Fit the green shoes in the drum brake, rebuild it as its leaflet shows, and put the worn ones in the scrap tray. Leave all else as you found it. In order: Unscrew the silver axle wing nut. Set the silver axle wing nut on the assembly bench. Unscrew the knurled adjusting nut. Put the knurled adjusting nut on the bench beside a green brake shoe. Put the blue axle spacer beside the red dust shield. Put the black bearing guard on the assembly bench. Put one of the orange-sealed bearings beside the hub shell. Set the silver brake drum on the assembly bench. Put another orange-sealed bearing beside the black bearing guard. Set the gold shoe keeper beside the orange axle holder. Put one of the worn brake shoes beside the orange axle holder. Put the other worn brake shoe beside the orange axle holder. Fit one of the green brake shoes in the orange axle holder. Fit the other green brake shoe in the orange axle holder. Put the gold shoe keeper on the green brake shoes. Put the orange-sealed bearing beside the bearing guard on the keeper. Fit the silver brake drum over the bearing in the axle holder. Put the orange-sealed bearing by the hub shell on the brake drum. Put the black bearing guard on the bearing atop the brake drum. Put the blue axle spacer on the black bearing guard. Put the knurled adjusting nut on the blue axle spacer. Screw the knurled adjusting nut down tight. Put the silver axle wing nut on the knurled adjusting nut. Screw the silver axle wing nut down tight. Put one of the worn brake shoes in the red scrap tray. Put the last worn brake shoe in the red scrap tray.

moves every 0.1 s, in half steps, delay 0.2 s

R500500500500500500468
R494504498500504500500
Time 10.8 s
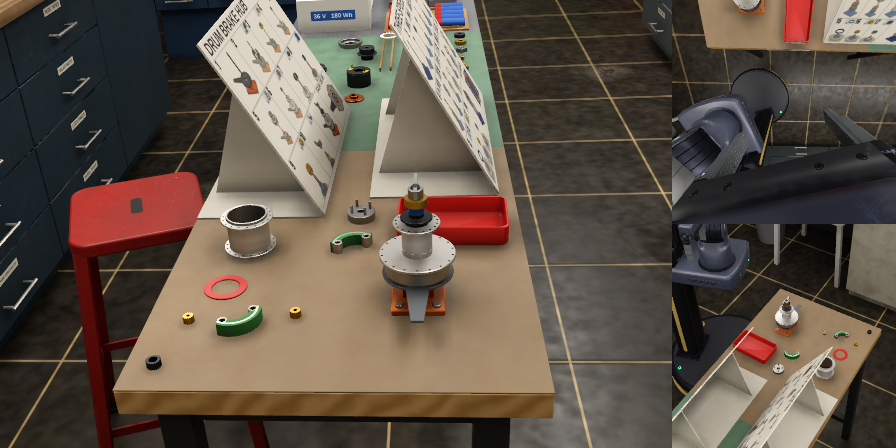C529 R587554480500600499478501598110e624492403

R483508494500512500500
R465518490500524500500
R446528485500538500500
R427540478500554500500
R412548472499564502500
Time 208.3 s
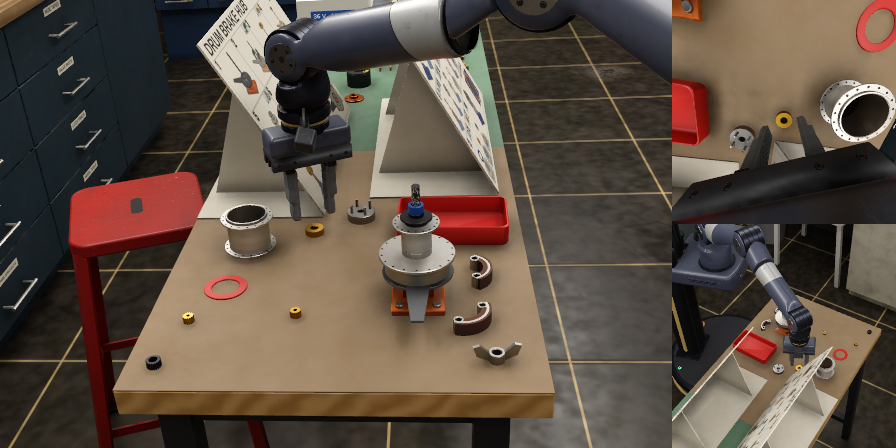C529 R480636499500600500406500467039e548547457

R502524501
R503514499
R501504498
hold
hold
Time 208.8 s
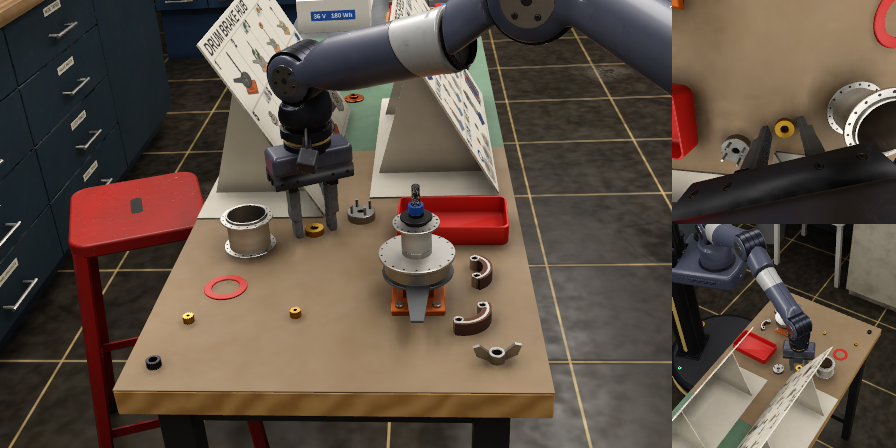C529 R480642499500600500406500467039e547550458

R503498499500500500461
hold
hold
hold
hold
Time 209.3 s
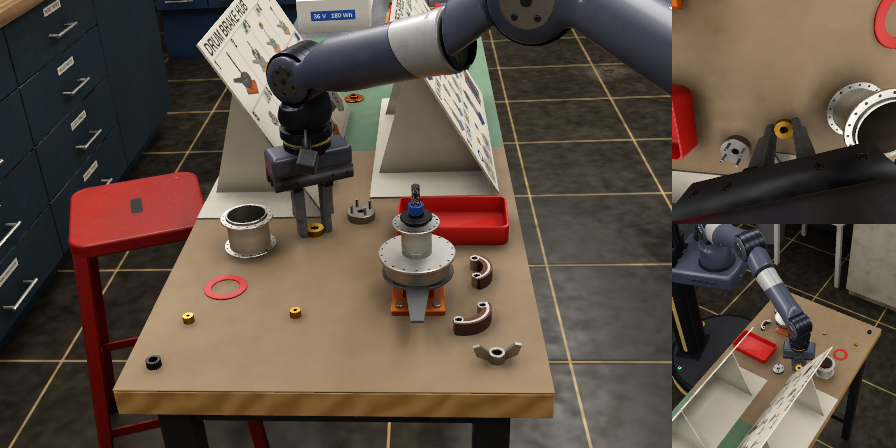C529 R480642499500600500406500467024e547550458

hold
R503484499
R503466499
R507438492
R516418480
R532410458
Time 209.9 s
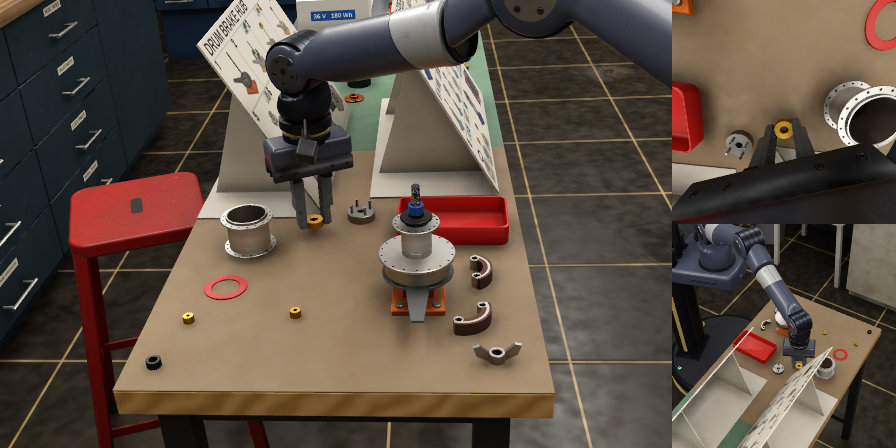C529 R481636499500600500406500467024e548546457

R553418436
R563428421
R568438414
R570442413
R568442412
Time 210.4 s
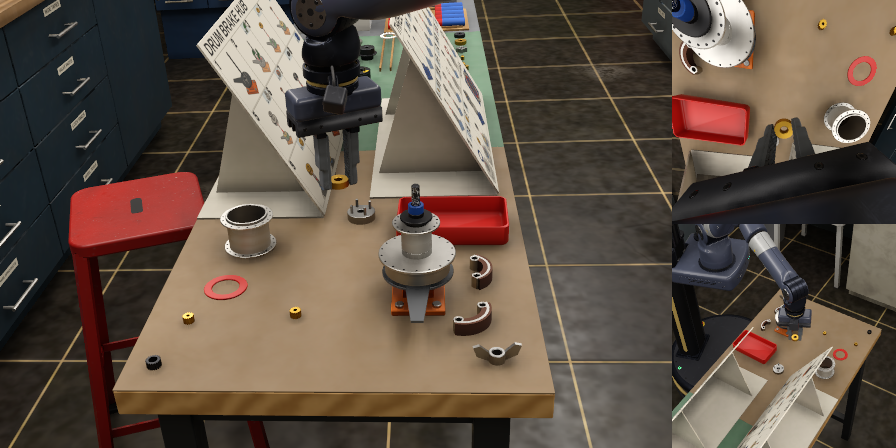C529 R494614482500600500406500467024e562519444

R565444415
R563448421
R551462436498502499500
R536482454
R519504477
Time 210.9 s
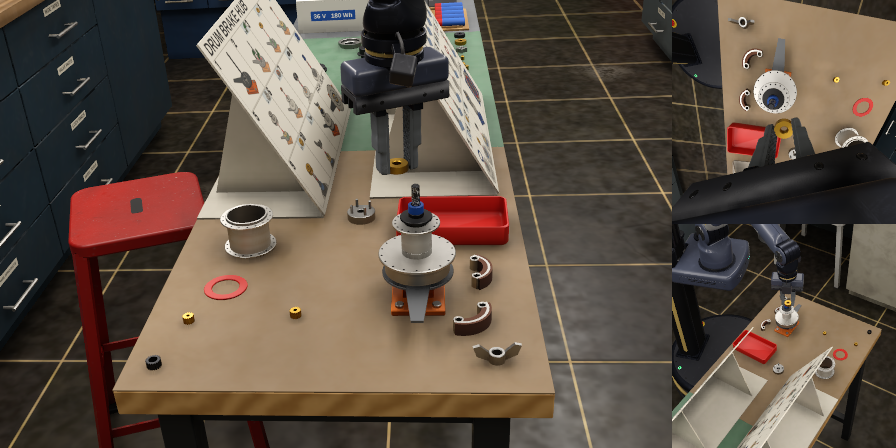C529 R511600460499600500406500467024e580502429

R507518492
R501516498
hold
hold
hold
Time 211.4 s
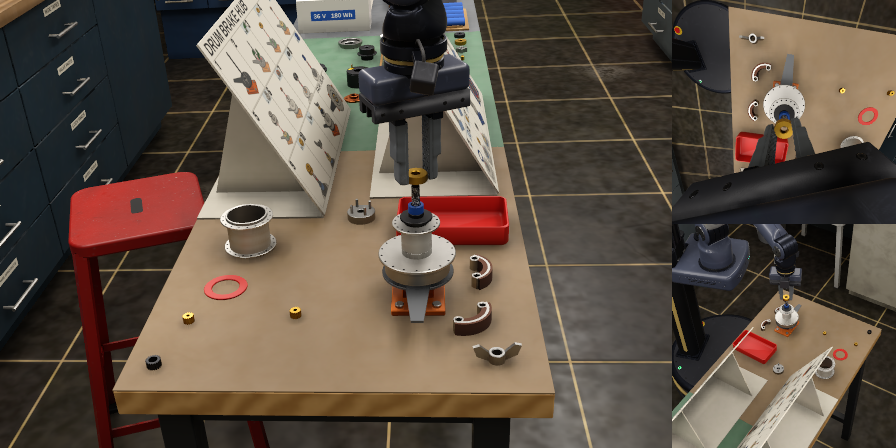C529 R513603457500600500405500467024e581501428

hold
hold
hold
R500500500
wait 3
R502504501
R502510501
R502516501
R502518501
R502520501
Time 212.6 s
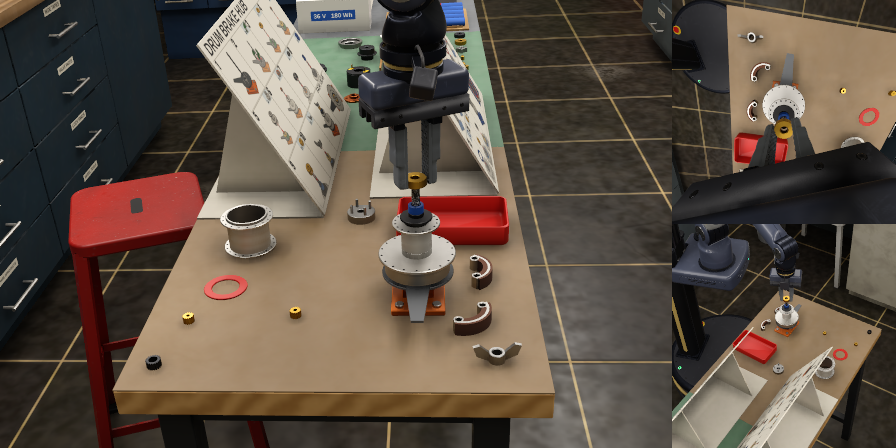C529 R513605457500600500405500467024e580502429

R502520501
R502514501
R500510500
hold
hold
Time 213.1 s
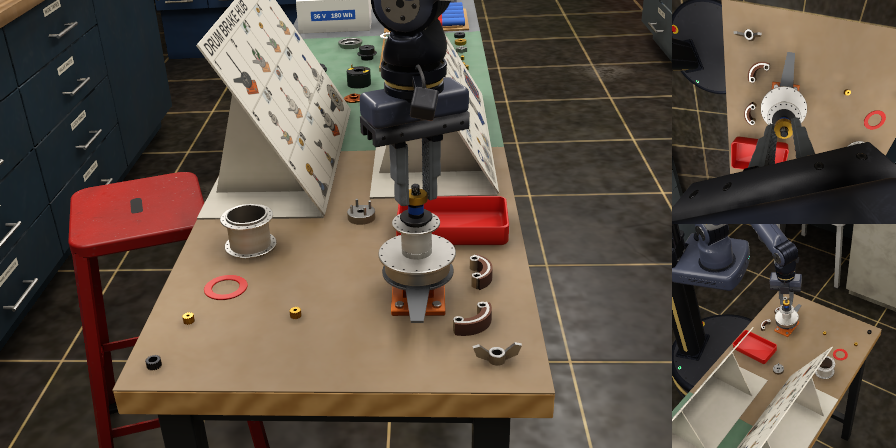C529 R513609457500600500405500467024e578503430

R502504501500548500500
R502504501500596500500
R502504501500612500500
R502504501499616502500
R502504501499614502500
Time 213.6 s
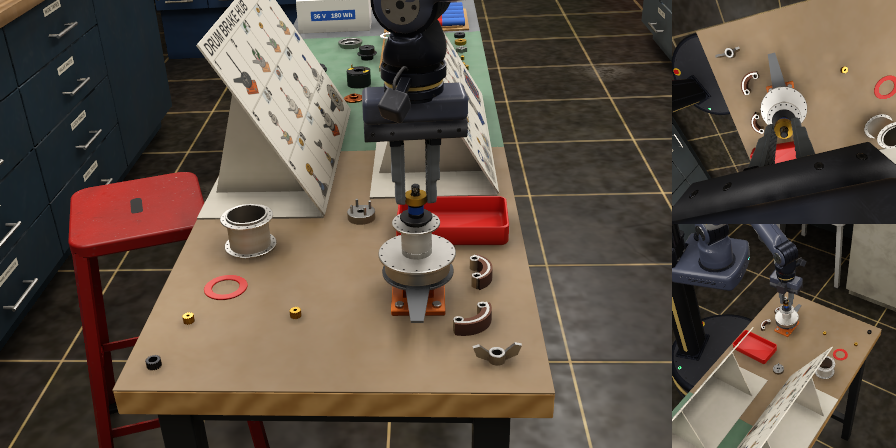C529 R513609457500600500403500524024e578503429

R502504501499616502500
R502504501497614501500
R502504501497614501500
R502504501500616500500
R502504501500616500500
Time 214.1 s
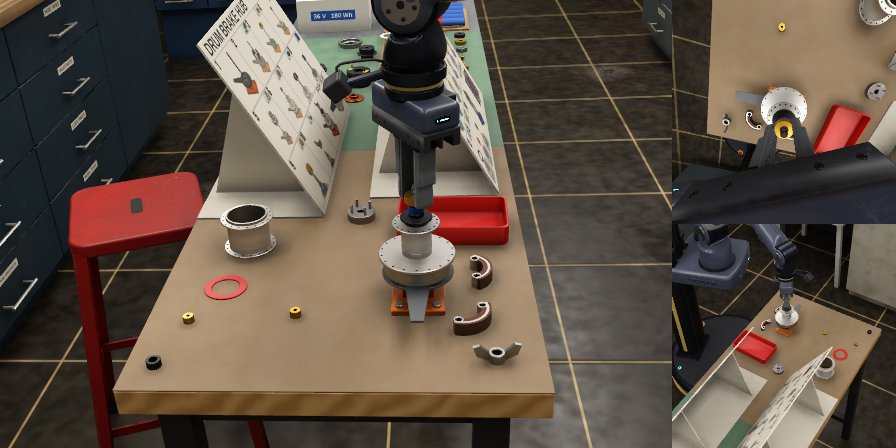C529 R513609457500600500475500597024e578503429

R502504501497614501500
R502504501497614501500
R502504501497616501500
R502504501499616502500
R502504501499616502500
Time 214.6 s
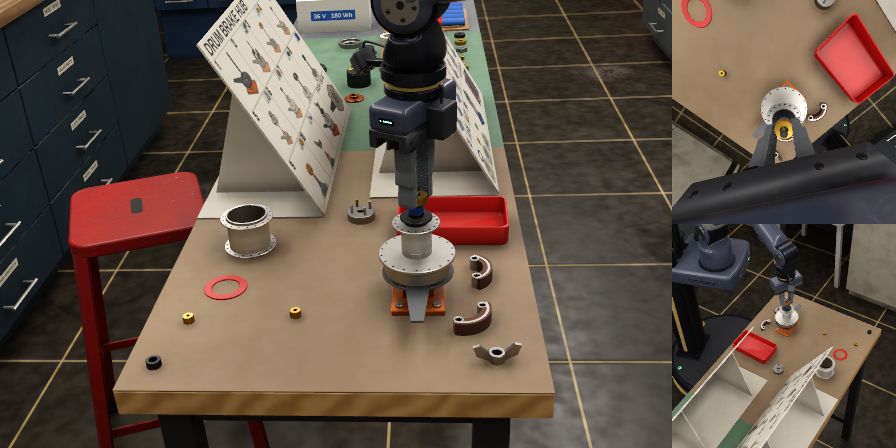C529 R513609457500600500567500574024e578503429

R502504501497616501500
R502504501497616501500
R502504501499616502500
R502504501499614502500
R502504501499612502500
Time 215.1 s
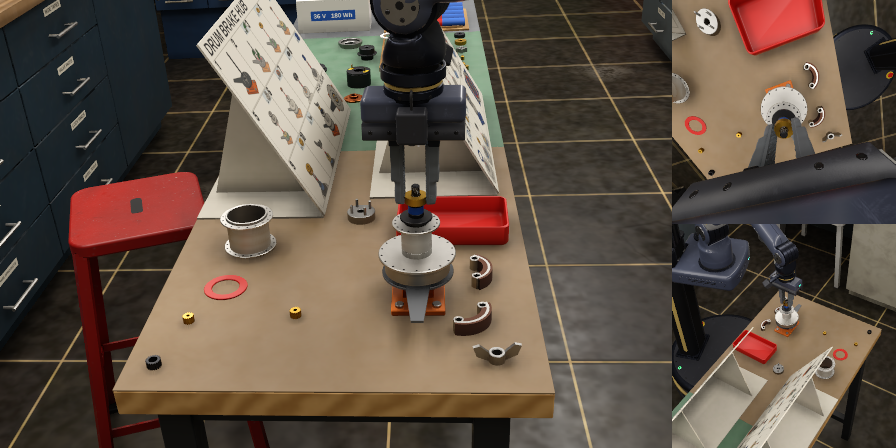C529 R513610457500600500593500464024e578503430

R502504501499614502500
R502504501499614502500
R502504501499614502500
R502504501499608502500
R502504501499568502500
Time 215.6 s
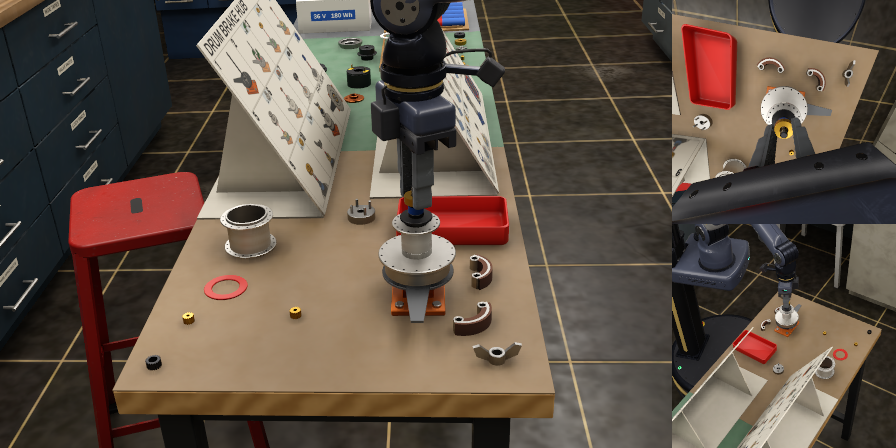C529 R513610457500600500524500403024e578503430

R502504501500524500500
hold
hold
R500500500
hold
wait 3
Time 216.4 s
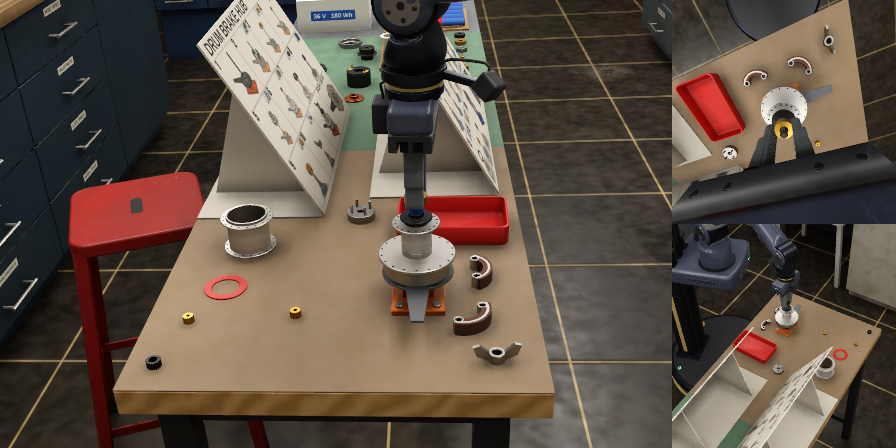C529 R513610457500600500483500402024e578503429

hold
hold
hold
R500500500500500500515
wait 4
R502500501500470500500
R502502501500424500500
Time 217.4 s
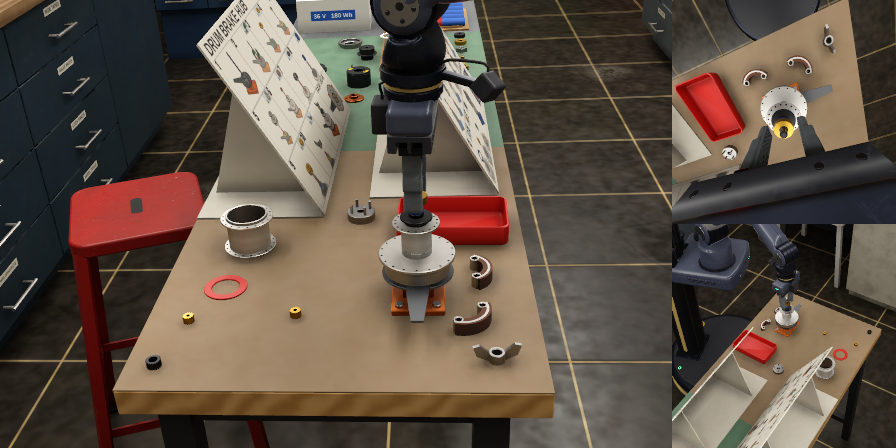C529 R513610457500600500483500402039e578503429

R502502501500398500500
R502500501500392500500
R503498499502390501500
R503498499502390501500
R500498500501388498500
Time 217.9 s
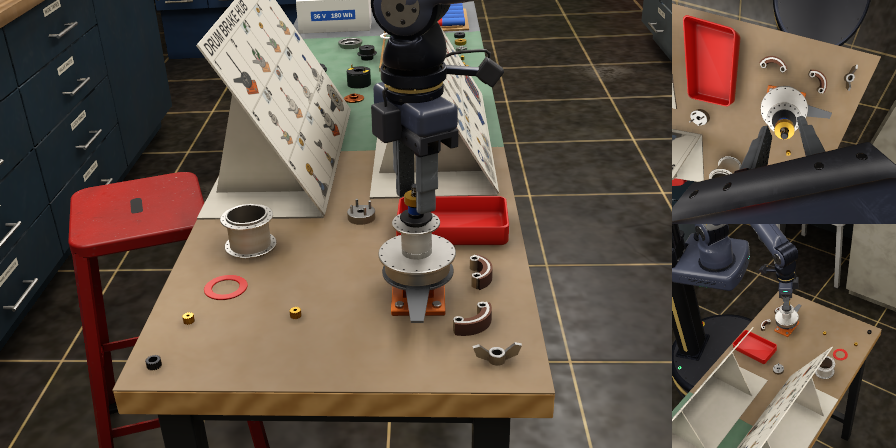C529 R513610457500600500558500418039e578503430

R500500500501388498500
R502500501500390500500
R502498501502390501500
R502498501502390501500
R501500498501390498500
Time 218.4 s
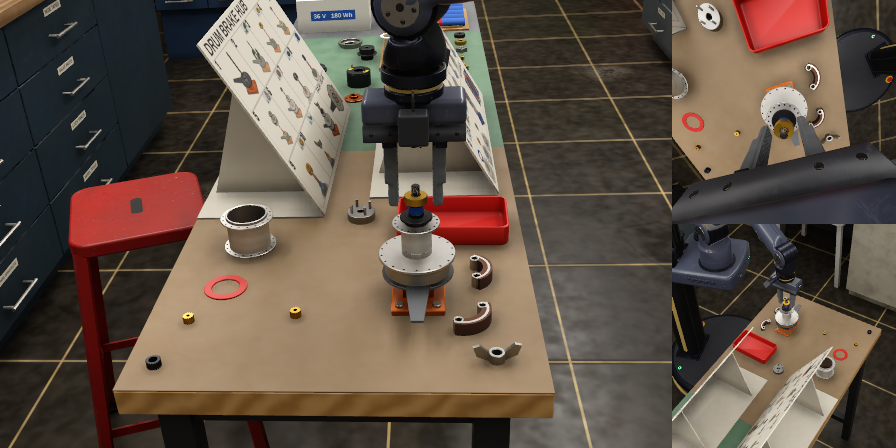C529 R513610457500600500599500511039e578503430

R500500500501388498500
R500498500500390500500
R502498501502390501500
R502498501502390501500
R503498499501388498500
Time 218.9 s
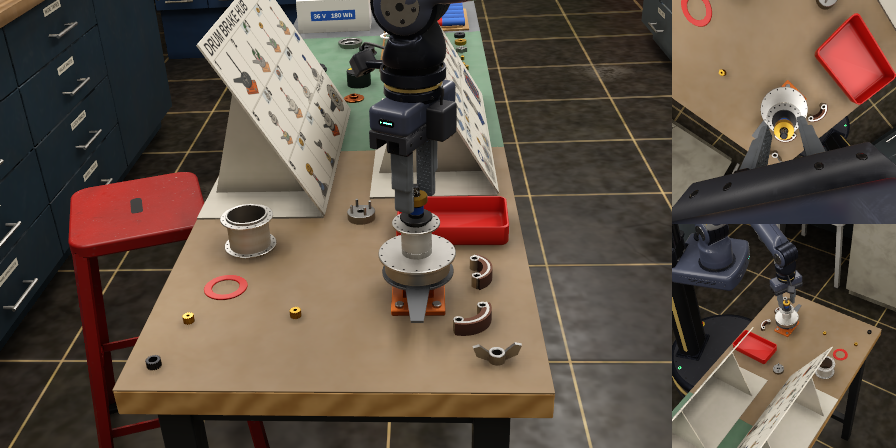C529 R513610457500600500540500592039e578503430

R502498501501390498500
R500500500502392501500
R500500500502390501500
R503498499503388499500
R503498499501390498500
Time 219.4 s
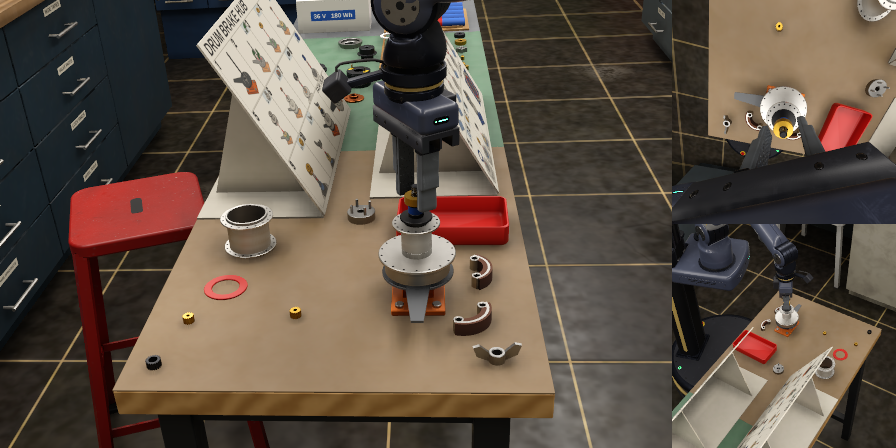C529 R513610457500600500449500586039e578503430

R500498500500390500500
R500500500500390500500
R502498501502390501500
R502498501502392501461
R502498501500418500500
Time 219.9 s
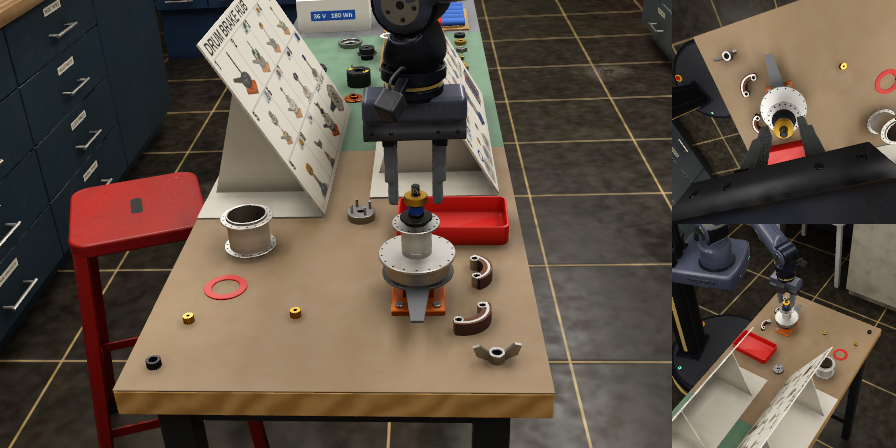C529 R513610457500600500400500496039e578503430

R500500500500462500500
hold
hold
hold
hold
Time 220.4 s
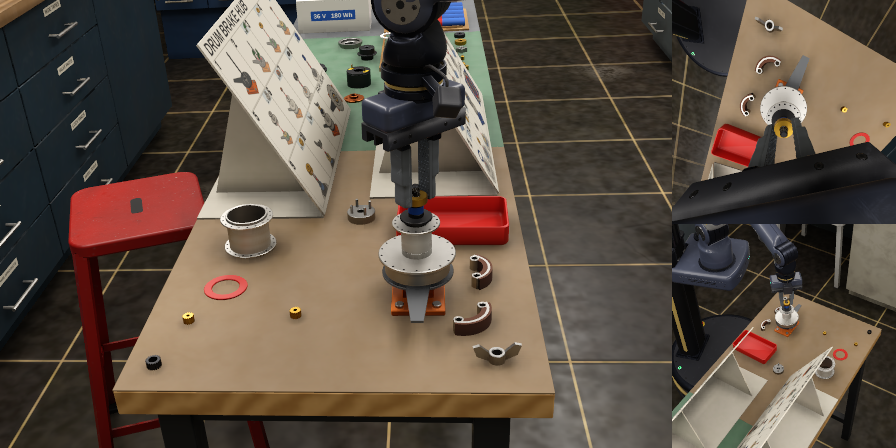C529 R513609457500600500418499442024e578503430

R502500501500530500500
R502500501500576500500
R503500499500602500500
R503500499500608500500
R503500499497612501500
R502500501497610501500
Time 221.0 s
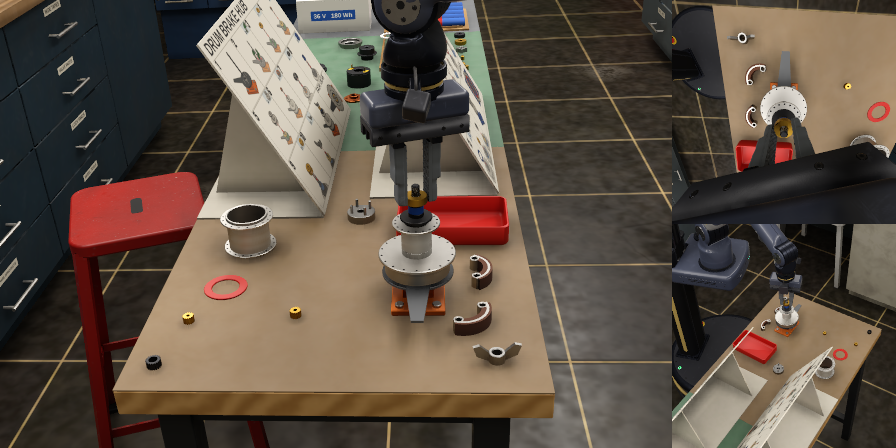C529 R513609457500600500401500486024e578503429

R502500501497612501500
R500500500499612502500
R500500500500612500500
R500500500497610501500
R500500500499612502500
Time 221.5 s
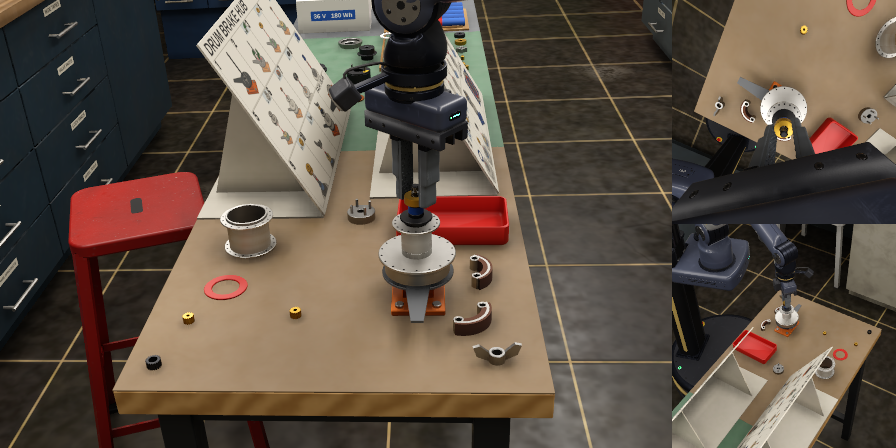C529 R513609457500600500448500585024e578503429

R500500500499610502500
R500500500497610501500
R500500500497612501500
R500500500499612502500
R502498501499612502500
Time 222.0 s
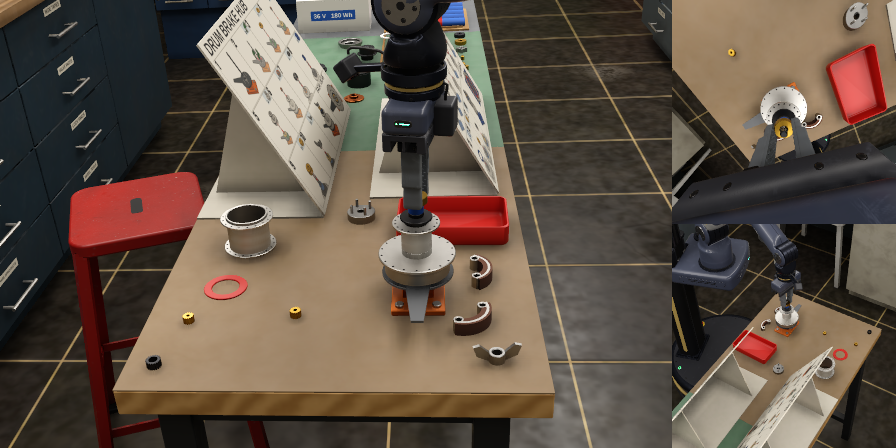C529 R513610457500600500540500592024e578503429

R502498501499610502500
R501498503499610502500
R501498503499610504500
R501498503499612504500
R502498501499612502500
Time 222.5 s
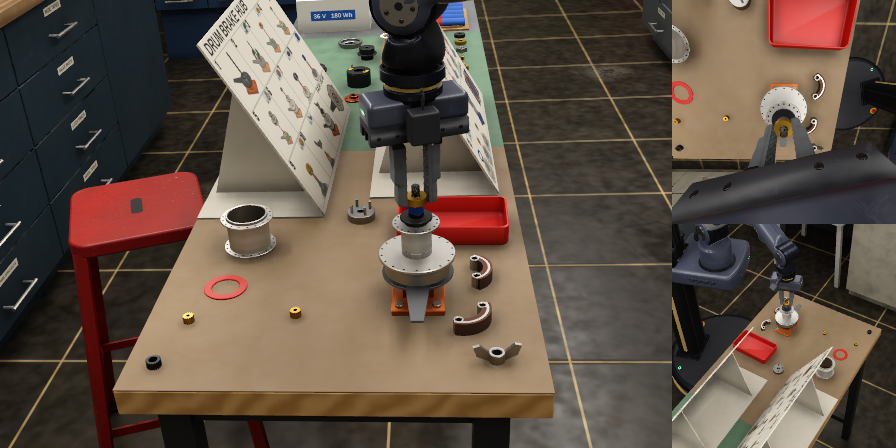C529 R513610457501600500600499501024e578503430

R502498501499608502500
R502498501499612502500
R502498501499610502500
R502498501499610502500
R502498501499610502500
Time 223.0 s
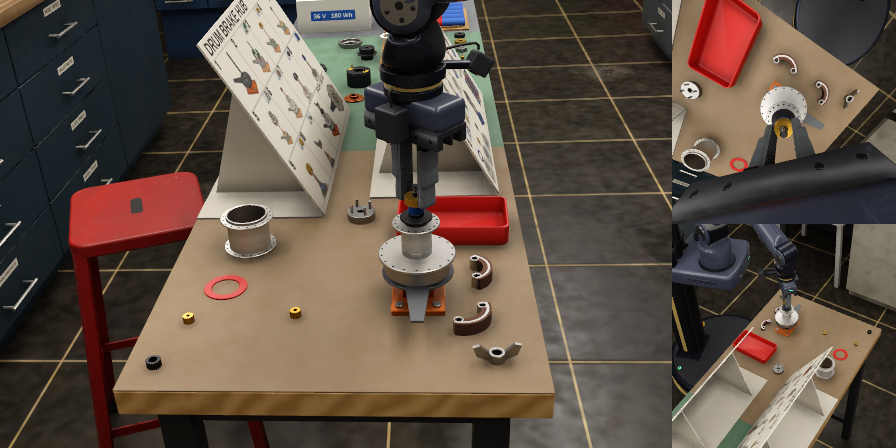C529 R513610457500600500549500413024e578503430

R502498501500582500500
R502498501500536500500
hold
hold
R502498501500500500515
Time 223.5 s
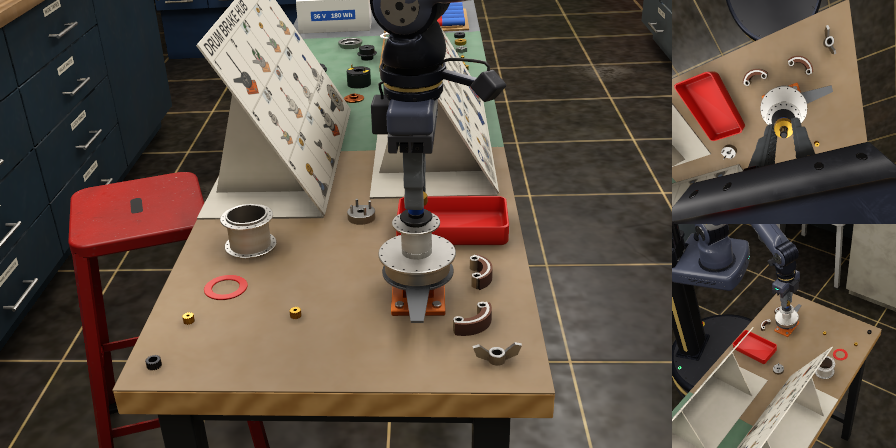C529 R513610457500600500483500402024e578503430

hold
hold
hold
hold
hold
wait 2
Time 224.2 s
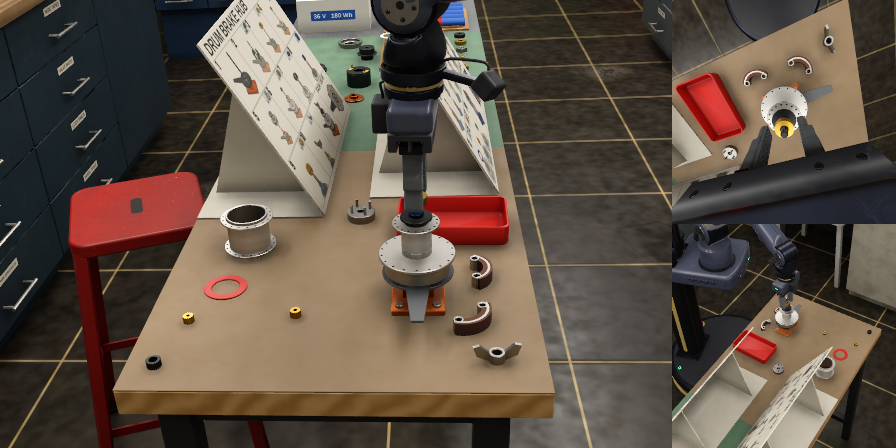C529 R513609457500600500482500402039e578503430

R503500499500488500500
R503500499500448500500
R500498500500410500500
R500498500502394501500
R502500501502390501500
R502500501501388498500
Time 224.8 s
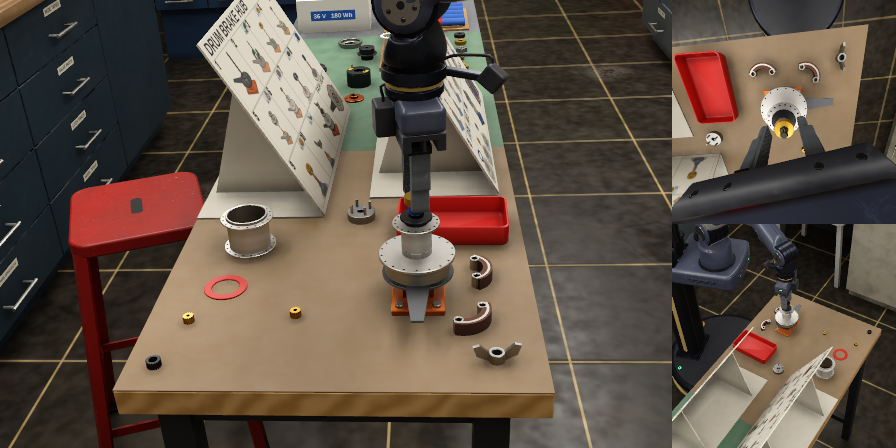C529 R513609457500600500529500404039e578503429

R502500501501390498500
R501498498500390500500
R501498498500390500500
R502500501502390501500
R502500501502390501500
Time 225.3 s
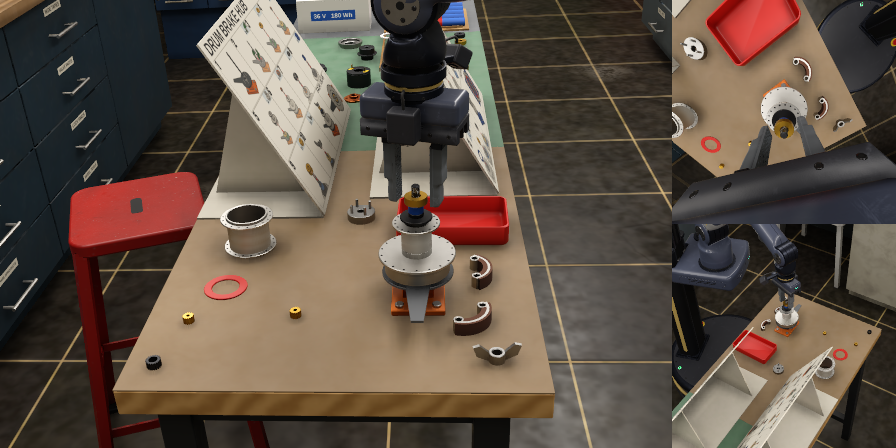C529 R513609457500600500598500480039e578503430

R502498501501390498500
R500498500501390498500
R500500500500390500500
R502500501502388501500
R502500501503390499500
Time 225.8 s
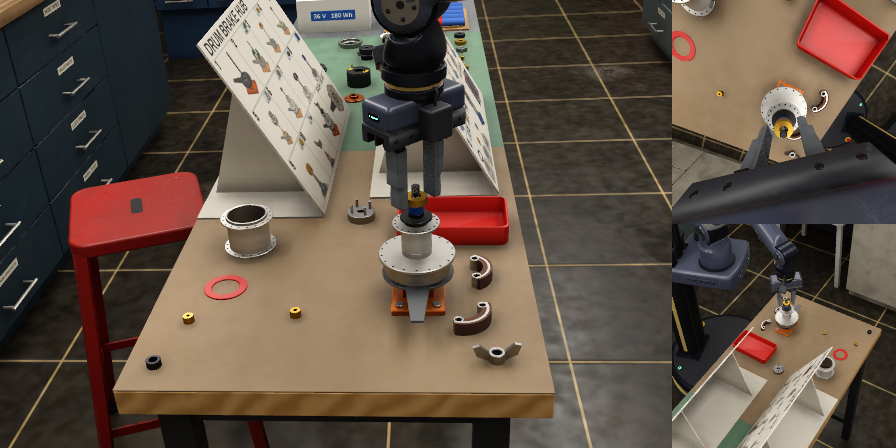C529 R513609457500600500566500575039e578503430

R501498498503388499500
R501498498500390500500
R502498501500390500500
R502500501501388498500
R502500501503390499500
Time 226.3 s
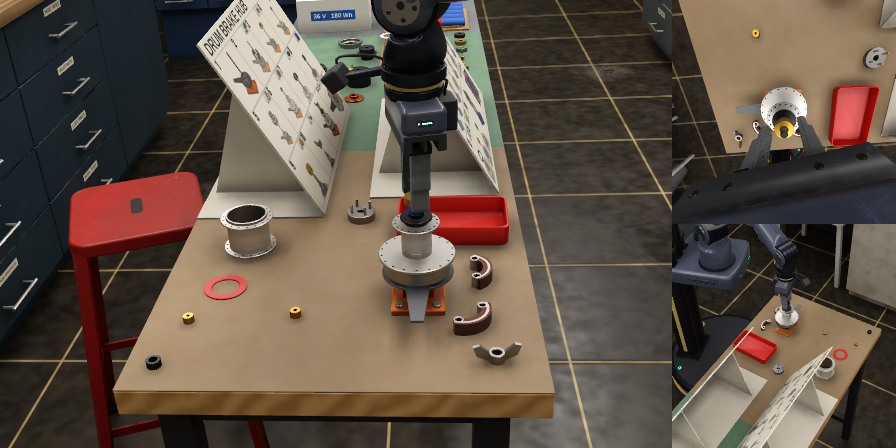C529 R513609457500600500467500594039e578503430

R500500500502390501500
R500498500500388500500
R503498499500388500500
R502500501502390501500
R502500501502390501500
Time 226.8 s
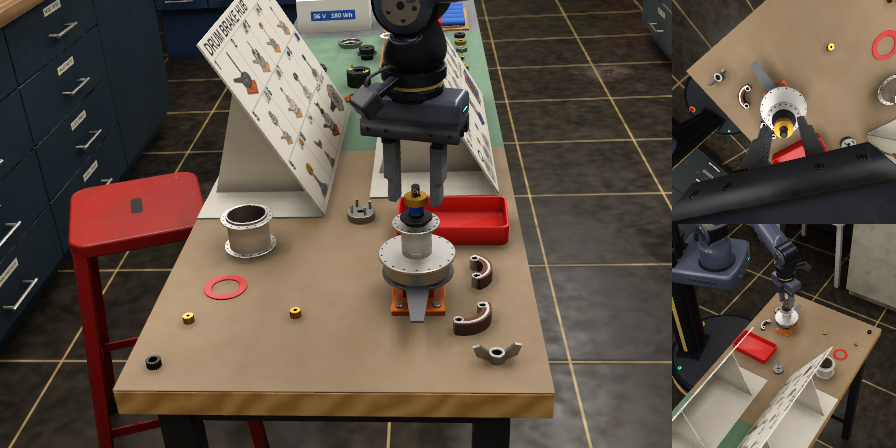C529 R513610457500600500402500518039e578503430

R501500498501402498461
R501498498501442498500
hold
hold
hold
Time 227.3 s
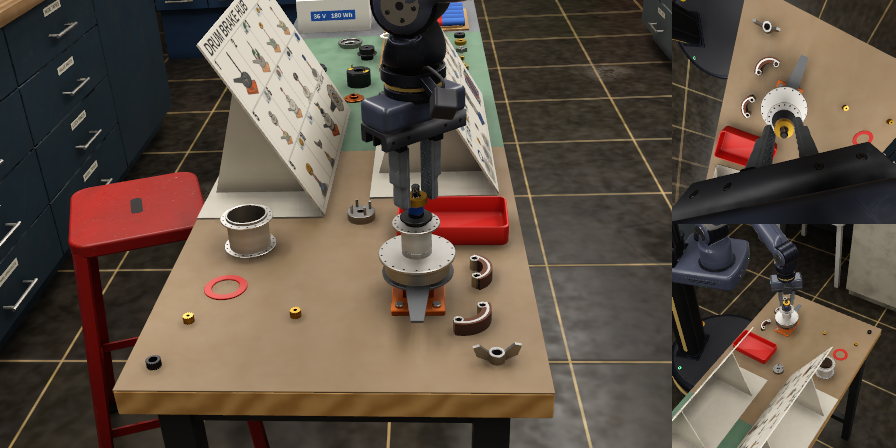C529 R513610457500600500418500443025e578503430

hold
R502498501499510502500
R502498501499550502500
R502498501499592502500
R502498501499608502500
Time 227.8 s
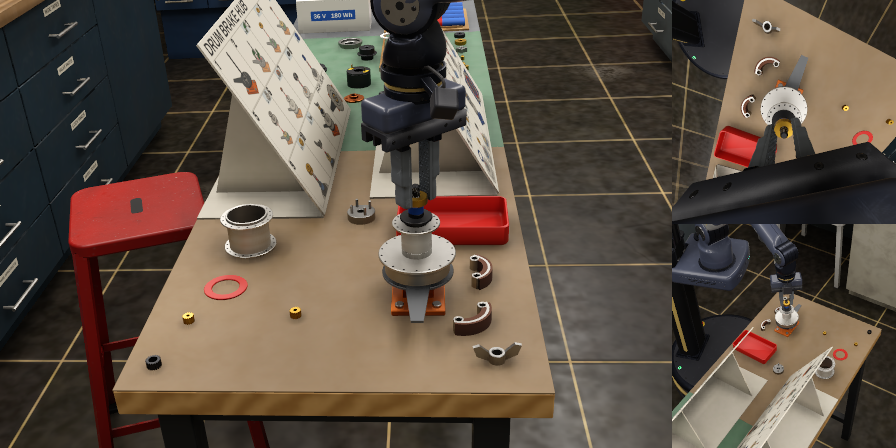C529 R513610457500600500409500457024e578503430

R502498501499612502500
R502498501499610502500
R502498501499612502500
R502498501499610502500
R502498501499612502500
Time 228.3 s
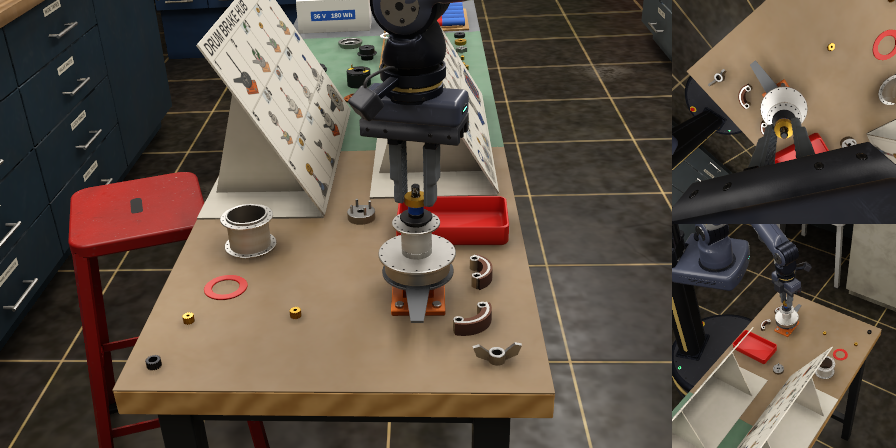C529 R513610457500600500412500548024e578503429

R502498501499610502500
R502498501499610502500
R502498501499610502500
R502498501499610502500
R502498501497610501500
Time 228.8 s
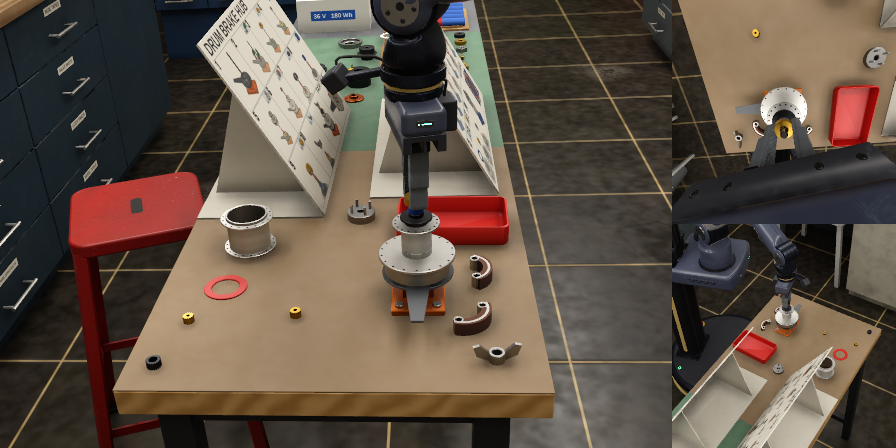C529 R513610457500600500509500600024e578503429

R502498501497610501500
R502498501499612502500
R502498501499612502500
R502498501497610501500
R502498501499612502500
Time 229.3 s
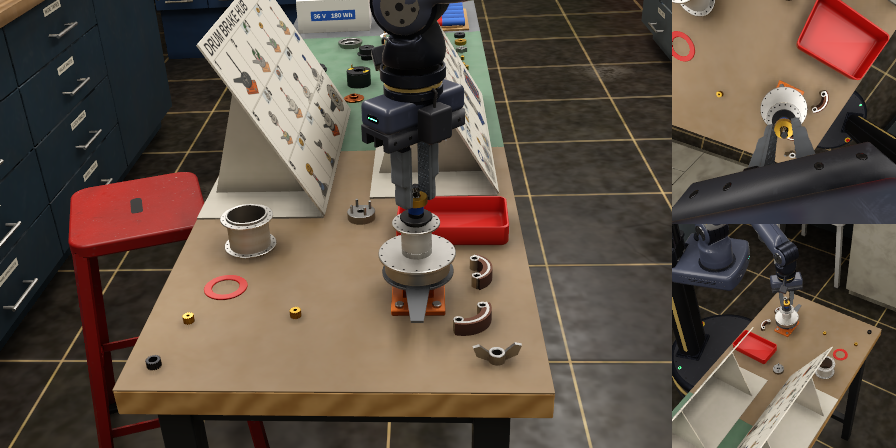C529 R513610457500600501586499551024e578503429

R502498501499612502500
R502498501499610504500
R502498501499610502500
R502498501499610502500
R502498501499612502500
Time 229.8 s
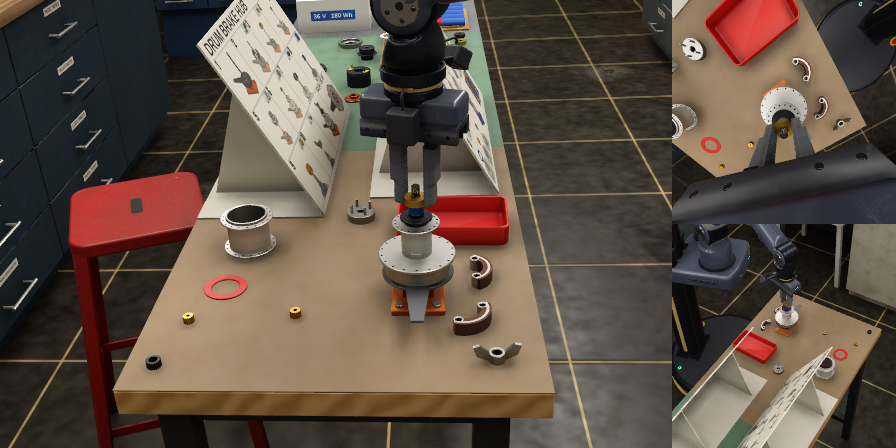C529 R513610457500600500581499441024e578503430

R502498501499612502500
R502498501499612502500
R500496500500600500500
R500496500500558500500
hold
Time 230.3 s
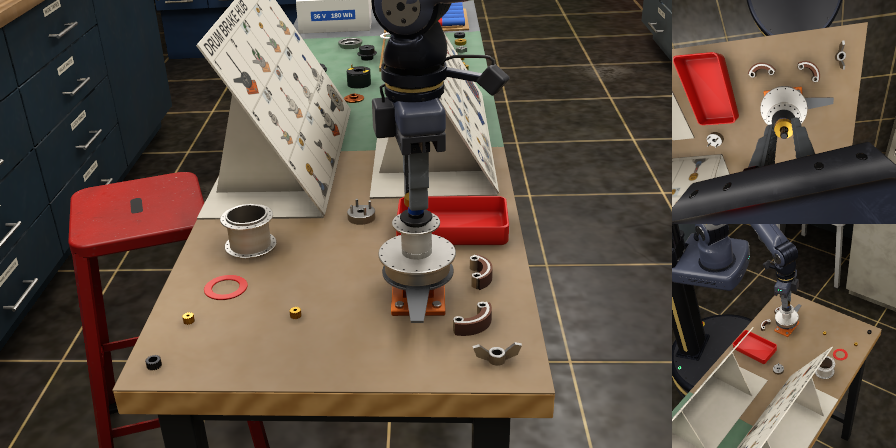C529 R513610457500600500491500400024e578503430

hold
R502496501500500500515
hold
hold
hold
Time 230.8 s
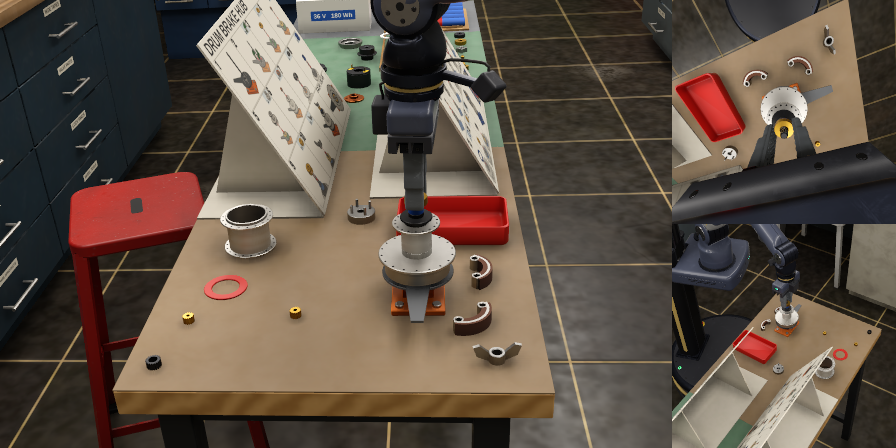C529 R513609457500600500483500402035e578503430

hold
R500500500500472500500
R500500500500426500500
R502500501500396500500
R502500501502390501500
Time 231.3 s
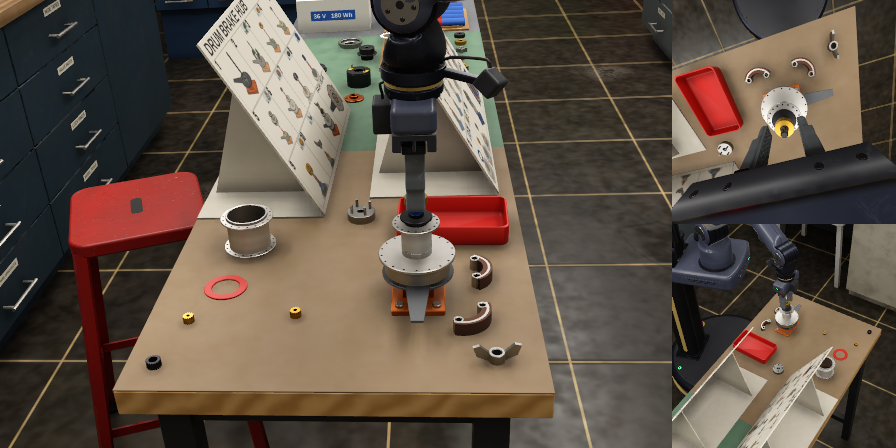C529 R513609457500600500499500400039e578503430

R501500498502388501500
R501498498501388498500
R502498501501390498500
R502500501500388500500
R502500501500388500500
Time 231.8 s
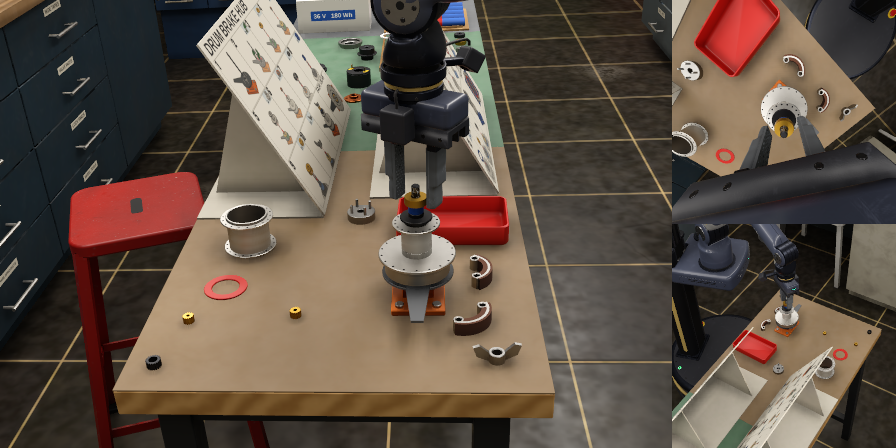C529 R513609457500600500591500459039e578503429

R502498501502390501500
R500498500502390501500
R501500498501388498500
R501500498501390498500
R502498501500388500500
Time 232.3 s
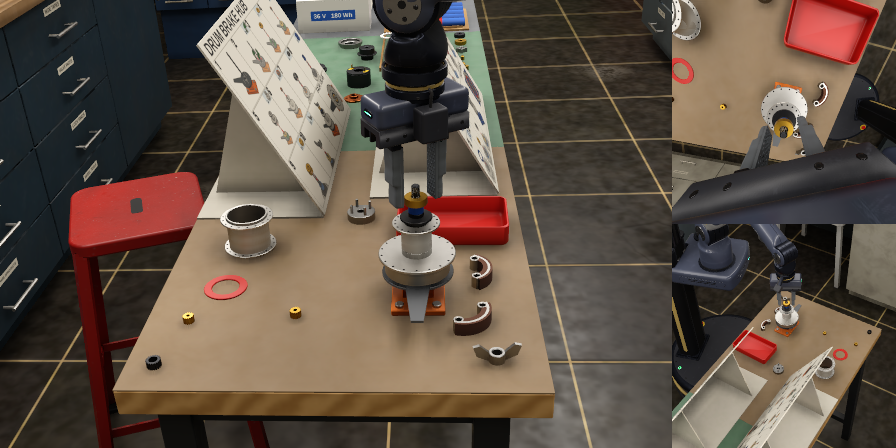C529 R513609457499600500587500550039e579503429

R502498501502390501500
R502500501503390499500
R501500498503390499500
R500500500500390500500
R502498501500388500500
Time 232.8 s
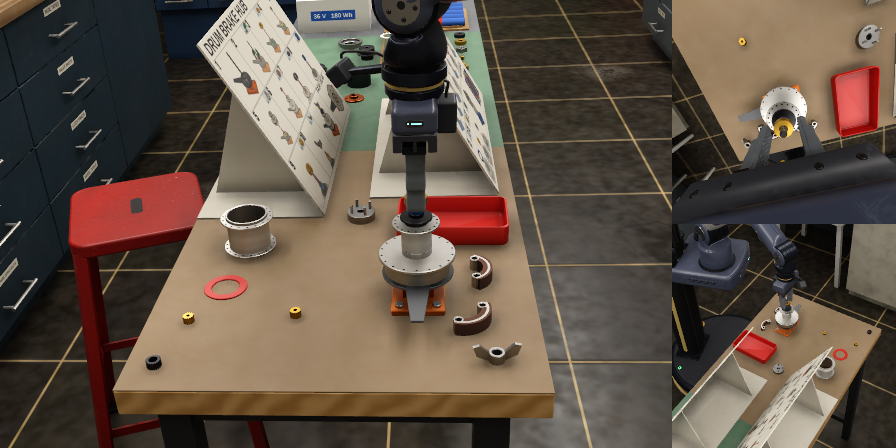C529 R513610457500600500488500599039e578503429

R502498501503392499500
R503498499503390499500
R501500498500390500500
R500500500500390500500
R502500501503390499500
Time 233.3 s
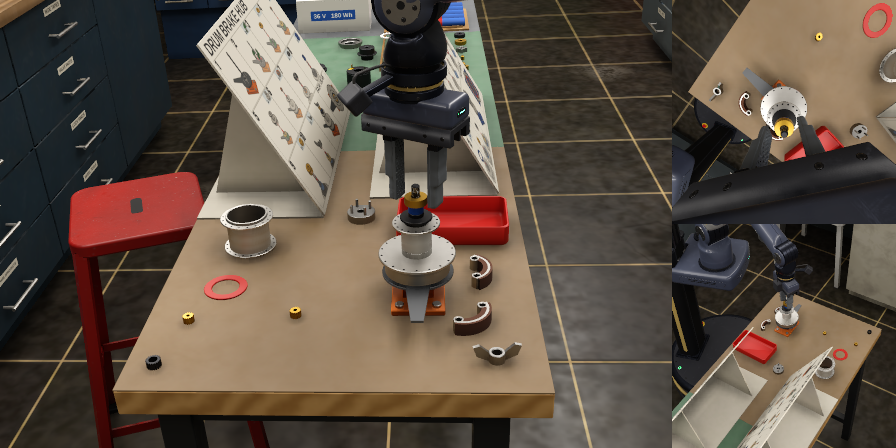C529 R513609457500600500412500548039e578503429

R502498501503388499500
R500498500500388500461
R500500500500420500500
R502500501500464500500
hold
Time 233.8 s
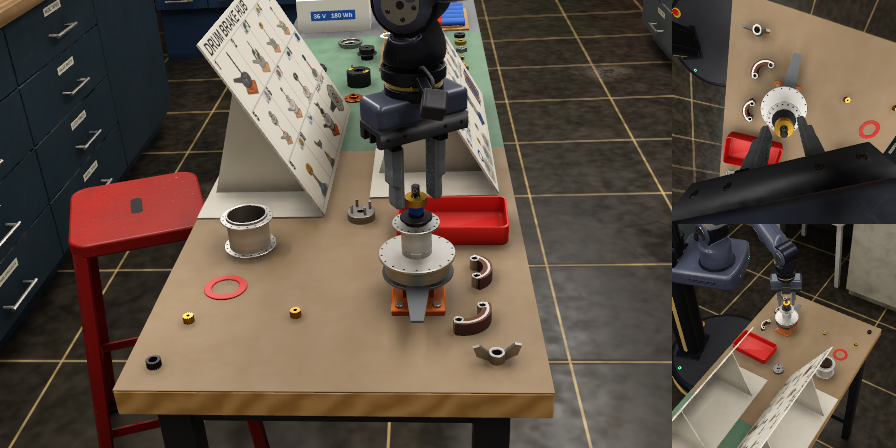C529 R513610457500600500416500446029e578503430

hold
R502498501500530500500
R502498501500576500500
R502498501499602502500
R502498501499608502500
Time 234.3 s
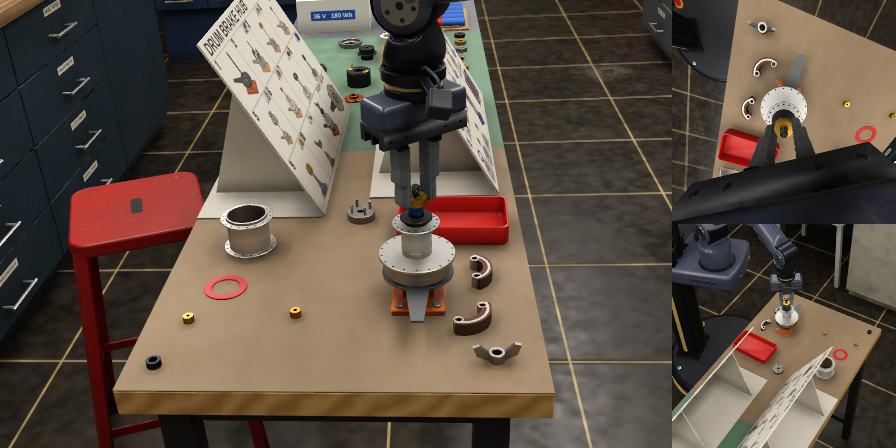C529 R513610457500600500405500467024e578503430

R502498501499610502500
R502498501499610502500
R502498501499610502500
R502498501499612502500
R502498501499612502500
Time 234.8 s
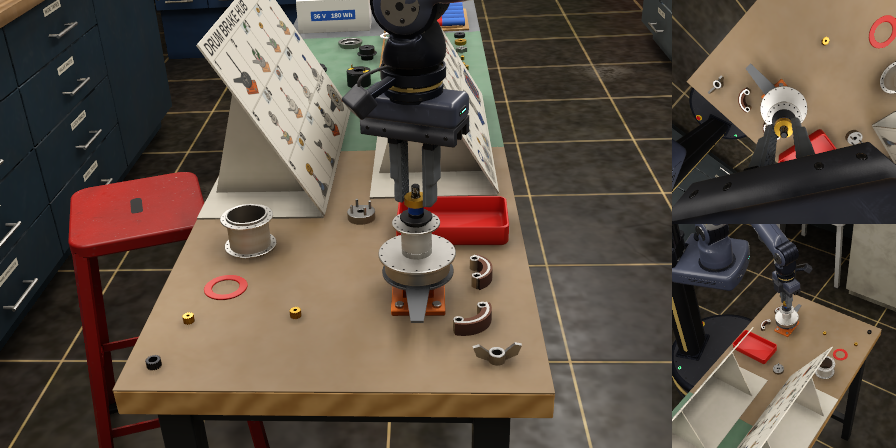C529 R513610457500600500424500565024e578503430

R502498501499610502500
R502498501499610502500
R502498501499610502500
R502498501499612502500
R502498501499612502500
